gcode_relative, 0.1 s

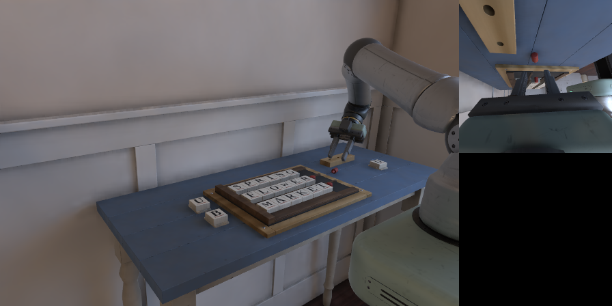R 514 -263 858, -21 68 -70, -96 -29 0, 35. Base. Camera -154 639 1212, 78 -55 -31, -57 -82 1

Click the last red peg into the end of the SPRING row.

G91 G1 X-0.9 Y0.4 Z-8.3
